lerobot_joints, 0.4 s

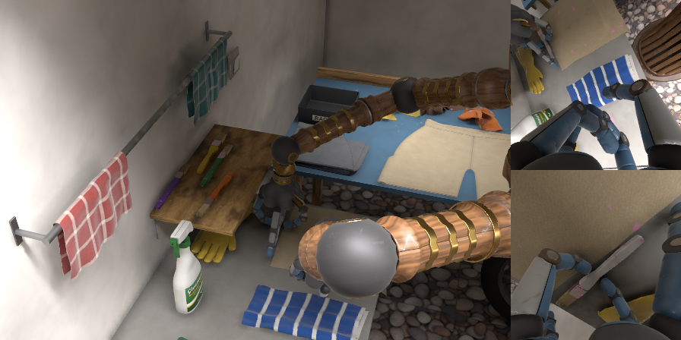R joints 46 63 -99 91 60 -80 43, 698 -212 914, 6 1 -100, 99 11 6, 30, tips 0 -25 163, 146 0 158, 0 25 163, -146 0 157. L joints 56 109 -125 138 67 -25 106, 487 141 1099, 14 -45 -88, -95 -30 0, 38, tips 0 30 175, -27 0 110, 0 -27 179, 12 0 140. Torso joints 505. Base. Camera 279 1205 2206, 27 -76 -59, -95 -32 -1
{"right_j1.pos": 46.3, "right_j2.pos": 62.9, "right_j3.pos": -99.3, "right_j4.pos": 91.3, "right_j5.pos": 60.1, "right_j6.pos": -79.6, "right_j7.pos": 43.1, "right_grip.pos": 15, "right_thumb_x.pos": 0.0, "right_thumb_y.pos": -24.6, "right_thumb_z.pos": 162.8, "right_index_x.pos": 145.9, "right_index_y.pos": 0.0, "right_index_z.pos": 157.5, "right_middle_x.pos": 0.3, "right_middle_y.pos": 24.9, "right_middle_z.pos": 163.1, "right_ring_x.pos": -146.0, "right_ring_y.pos": -0.2, "right_ring_z.pos": 157.4, "left_j1.pos": 56.1, "left_j2.pos": 109.4, "left_j3.pos": -125.1, "left_j4.pos": 138.2, "left_j5.pos": 67.0, "left_j6.pos": -24.6, "left_j7.pos": 106.0, "left_grip.pos": 19, "left_thumb_x.pos": 0.0, "left_thumb_y.pos": 29.8, "left_thumb_z.pos": 174.9, "left_index_x.pos": -26.9, "left_index_y.pos": -0.1, "left_index_z.pos": 110.0, "left_middle_x.pos": -0.1, "left_middle_y.pos": -27.5, "left_middle_z.pos": 179.1, "left_ring_x.pos": 12.2, "left_ring_y.pos": 0.2, "left_ring_z.pos": 139.5, "t1.pos": 504.8, "forward.pos": 0.0, "left.pos": 0.0, "turn_left.pos": 0.0}

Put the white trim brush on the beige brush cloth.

{"right_j1.pos": 46.2, "right_j2.pos": 62.7, "right_j3.pos": -99.4, "right_j4.pos": 90.8, "right_j5.pos": 59.8, "right_j6.pos": -79.3, "right_j7.pos": 42.9, "right_grip.pos": 15, "right_thumb_x.pos": 0.0, "right_thumb_y.pos": -24.5, "right_thumb_z.pos": 163.0, "right_index_x.pos": 145.8, "right_index_y.pos": 0.0, "right_index_z.pos": 157.6, "right_middle_x.pos": 0.3, "right_middle_y.pos": 25.0, "right_middle_z.pos": 163.0, "right_ring_x.pos": -146.0, "right_ring_y.pos": -0.3, "right_ring_z.pos": 157.4, "left_j1.pos": 56.0, "left_j2.pos": 109.5, "left_j3.pos": -125.1, "left_j4.pos": 138.2, "left_j5.pos": 67.0, "left_j6.pos": -24.6, "left_j7.pos": 105.9, "left_grip.pos": 19, "left_thumb_x.pos": 0.0, "left_thumb_y.pos": 30.2, "left_thumb_z.pos": 175.1, "left_index_x.pos": -26.2, "left_index_y.pos": -0.2, "left_index_z.pos": 114.3, "left_middle_x.pos": -0.1, "left_middle_y.pos": -27.8, "left_middle_z.pos": 179.2, "left_ring_x.pos": 17.8, "left_ring_y.pos": 0.2, "left_ring_z.pos": 128.9, "t1.pos": 504.7, "forward.pos": 0.1, "left.pos": 0.2, "turn_left.pos": 0.0}
